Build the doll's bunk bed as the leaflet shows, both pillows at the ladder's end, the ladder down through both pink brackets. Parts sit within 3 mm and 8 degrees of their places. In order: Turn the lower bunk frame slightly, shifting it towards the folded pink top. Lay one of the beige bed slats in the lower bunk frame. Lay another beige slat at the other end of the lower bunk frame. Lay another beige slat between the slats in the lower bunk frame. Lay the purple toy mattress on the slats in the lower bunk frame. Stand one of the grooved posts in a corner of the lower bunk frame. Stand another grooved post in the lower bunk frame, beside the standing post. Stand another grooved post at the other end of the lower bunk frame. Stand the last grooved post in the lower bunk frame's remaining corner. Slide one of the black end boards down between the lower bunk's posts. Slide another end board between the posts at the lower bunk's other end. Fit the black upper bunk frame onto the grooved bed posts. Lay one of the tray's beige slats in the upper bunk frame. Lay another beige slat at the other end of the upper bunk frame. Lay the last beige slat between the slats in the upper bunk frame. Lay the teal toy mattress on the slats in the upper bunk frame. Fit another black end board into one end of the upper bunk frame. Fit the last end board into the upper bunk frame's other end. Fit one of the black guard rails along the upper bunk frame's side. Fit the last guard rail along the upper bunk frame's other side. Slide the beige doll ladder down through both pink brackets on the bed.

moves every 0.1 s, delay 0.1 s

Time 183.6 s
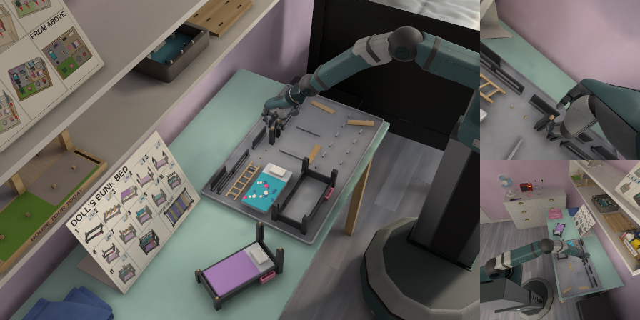C549 R527854599495600492414500551019t515523624i516570625m506544574e615743566

R500515500
R500514500
R500509500
hold
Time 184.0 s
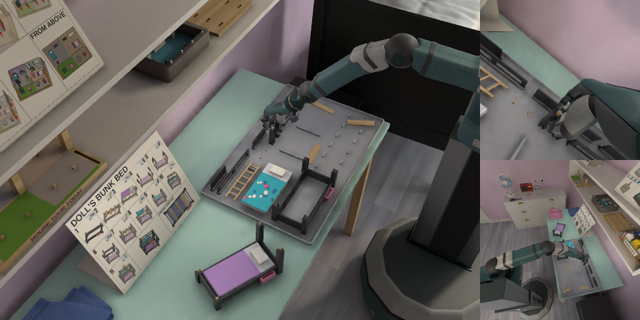C549 R527861599496600492414500551019t515523624i516570625m506544574e615748566

hold
R501500500t500504500i500496500
hold
Rt500504500
Rt500503500i500496500
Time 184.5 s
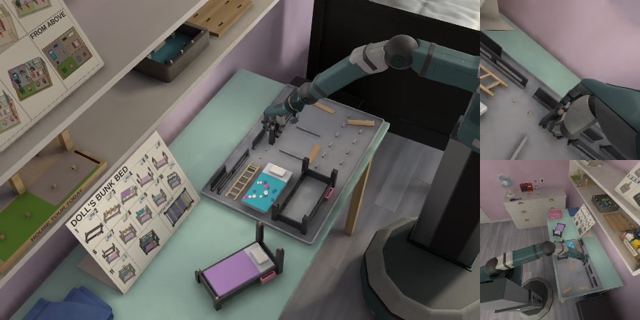C549 R527861599495600492414500551014t515526624i516567625m506544574e615748566

Rt500503500i500496500
Rt500503500i500496500
Rt500503500i500496500
Rt500503500i500496500
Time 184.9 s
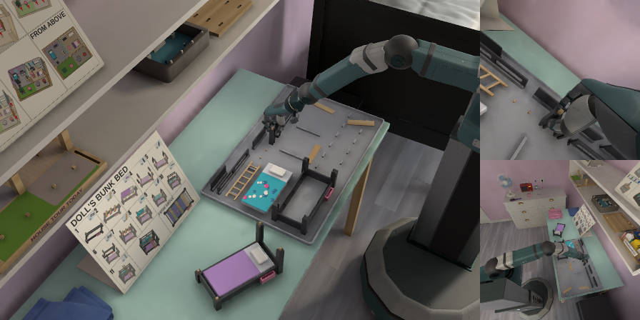C549 R527861599495600492414500551009t516530624i516563625m506544574e615748566

Rt500503500i500496500
Rt500499500i500499500
Rt500505499i500494498m500500499
Rt500511497i501489496m500500497
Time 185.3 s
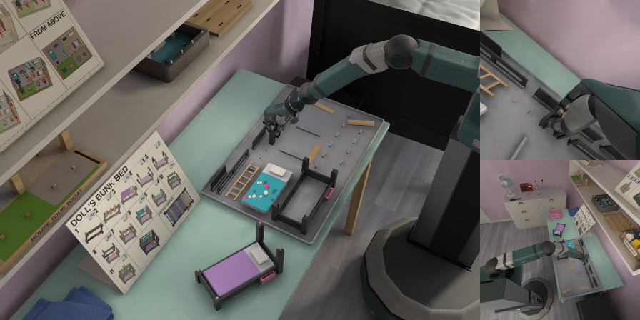C549 R527861599495600492414500551007t516530624i516561626m506544574e615748566

R500499500t501516495i502486495
R500493500m500500497
R500486500i503486495m500500497
R500477500m500500497
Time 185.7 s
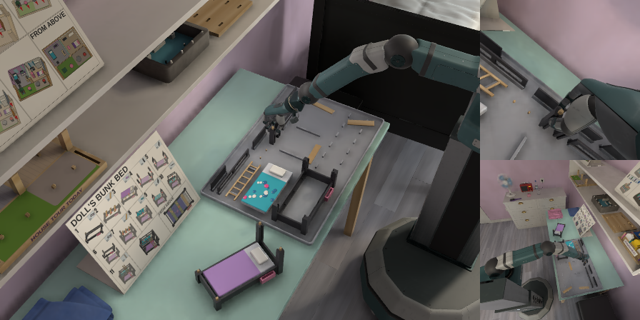C549 R527859599495600492414500551004t515533624i516560625m506544571e615745566

R501470499i502486495m500500497
R500463500m500500497
R500459500
R500456500m500500497
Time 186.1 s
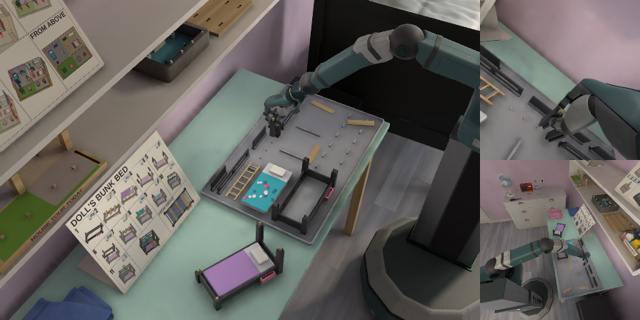C549 R527845599495600492414500551004t515533624i516560625m506544567e618733565

R500456499500499499500
R500456500m500500497
R500459500
R500474500
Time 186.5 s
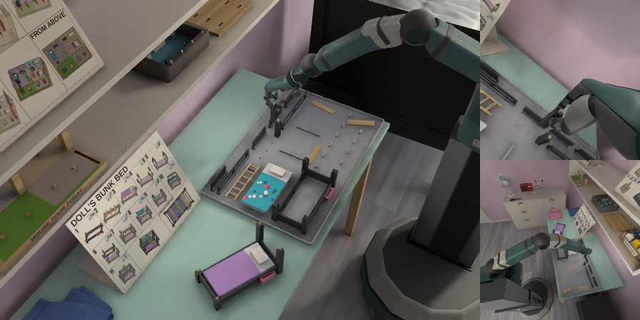C549 R527826599495600493414500550004t515533624i516560625m506544564e622721563

hold
hold
hold
hold
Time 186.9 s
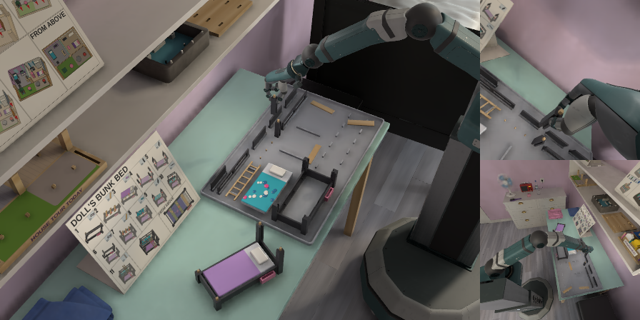C549 R527822599496600492414500550004t515533624i516560625m506544564e623719563

B502500500
B507500500
B513500500
B518500499
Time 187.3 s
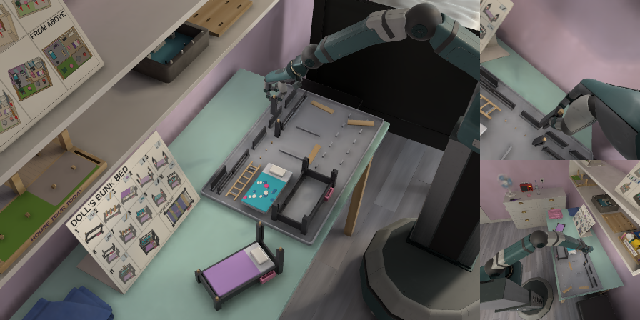C549 R526822598496600492414500550004t515533624i516560625m506544564e621719560

B522500499
B527500499
B532500499
B537500498
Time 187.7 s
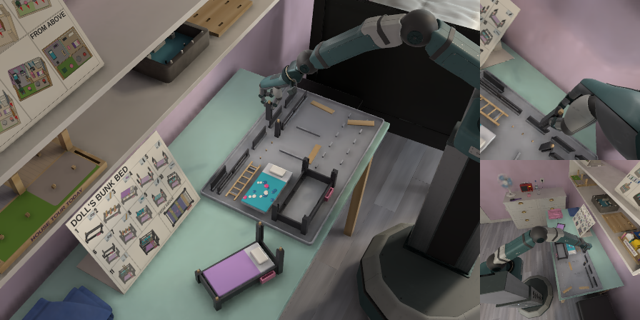C549 R521822589496600492414500550004t515533624i516560625m506544564e615720551

B541500498
B546500498
B550500498
B553500498
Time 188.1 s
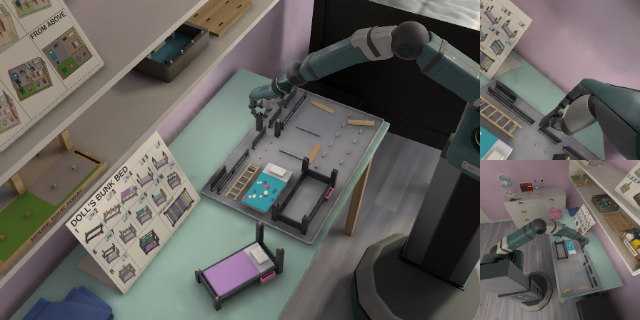C549 R511822574496600492414500551004t515533624i516560625m506544564e605720535

B556500498
B560500498
B563500498
B566500498
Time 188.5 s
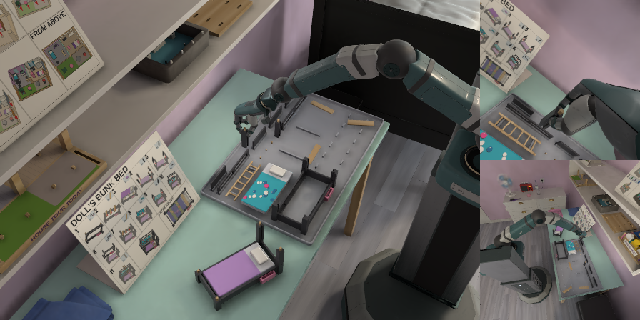C549 R498822554496600492414500551004t515533624i516560625m506544564e591720514

B568500497
B570500497
B572500497
B573500497
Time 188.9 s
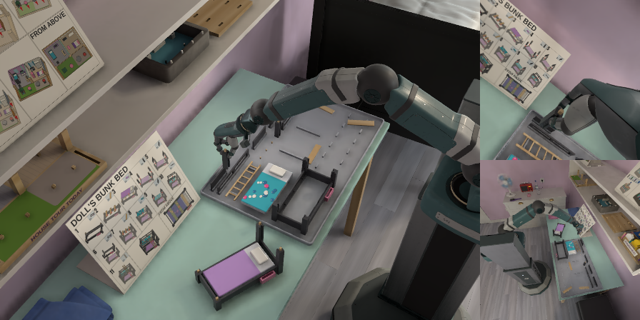C549 R482822530496600492415500552004t515533624i516560625m506544564e574720489

B574500497
B575500497
B575500497
B575500497
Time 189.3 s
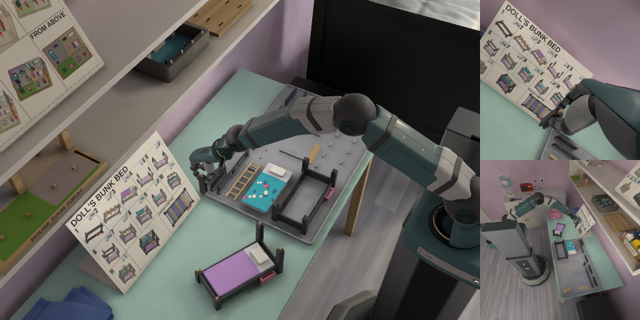C549 R464822505496600492415500553004t515533624i516560625m506544564e557720463

B574500497
B573499497
B573499497
Rt502514495m500501499 B571500499
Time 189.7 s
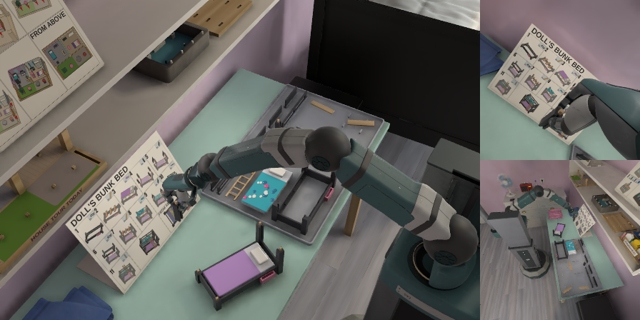C549 R447822480496600492416500554004t515533624i516560625m506544564e539720437

B569500500
B567500498
B564500497
B561500498
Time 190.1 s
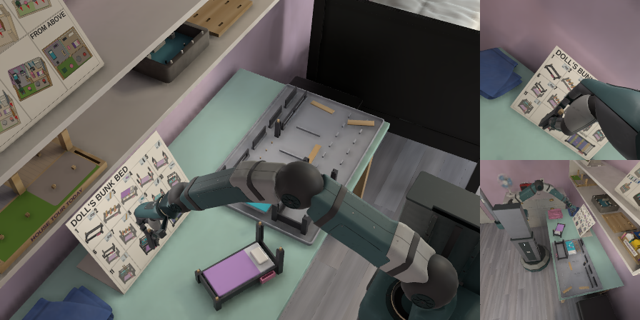C549 R430822456496600492416500554005t515533623i516560625m506545563e522720413

B559500498
B555500498
B551500498
B547500498
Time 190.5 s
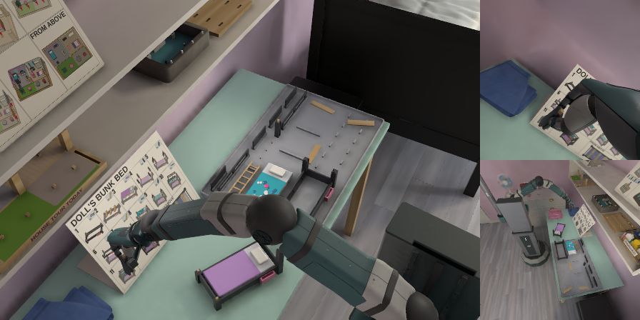C549 R416822436496600493416500554005t515533623i516560625m506545563e509720394

B544500498
B539500498
B534500499
B530500499
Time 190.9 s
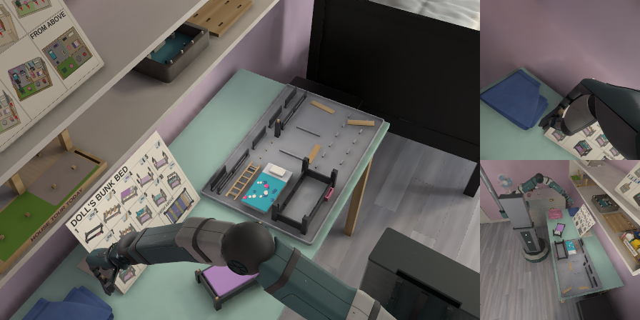C549 R406822422496600493416500555005t515533623i516560625m506545563e499720380

B525500499
B520500499
B515500500
B510500500
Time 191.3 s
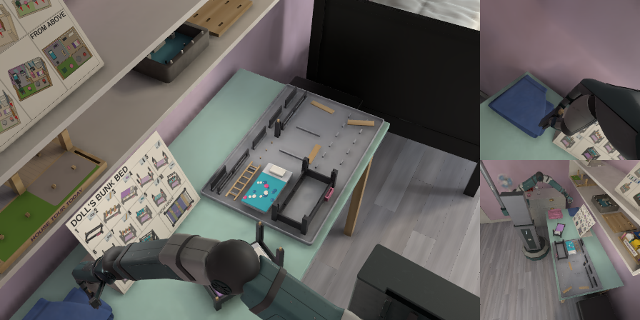C549 R400822415495600493416500555005t515533623i516560625m506545563e493720373

B505500500
hold
hold
hold
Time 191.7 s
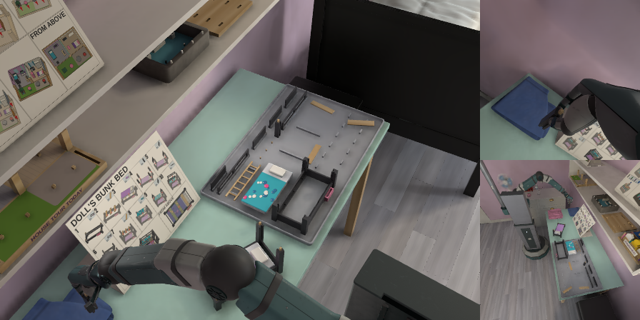C549 R399822413495600493417500555005t515533623i516560625m506545563e493720372

hold
R518504512500503500500
R536509524500506500500
R543510529500507501500
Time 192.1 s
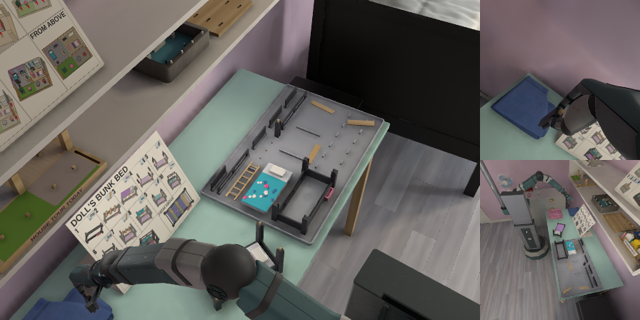C549 R404823417495600493418500558005t515533623i516560625m506545563e495717374

R543511528500508500500
R542511528500508500500
R543511529500508500500
R543510530500508500500
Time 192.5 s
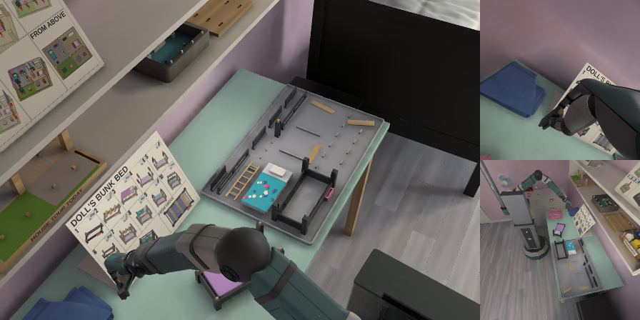C549 R422828428493600494426499567005t515533623i516560625m506545563e502713380

R543510529500508500500
R543511529500508500500
R544511529500509500500
R544511529500509500500
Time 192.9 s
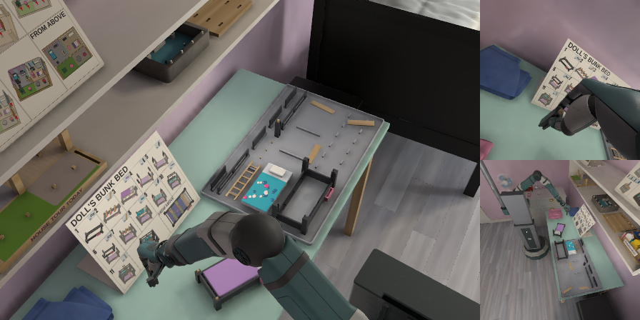C549 R441833440493600495435499576005t515533623i516560625m506545563e508712387

R543511529500509500500
R543511529501509500500
R541513528501508500500
R530520520500506499500
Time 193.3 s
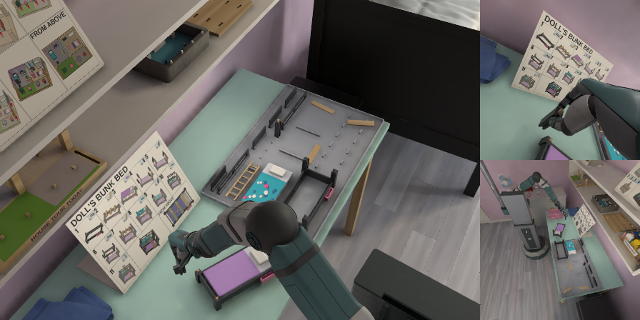C549 R459837452491600496446498584005t515533623i516560625m506545563e515714394

R516524511500503500500
R507516505
R503506502
R502500500500500500500
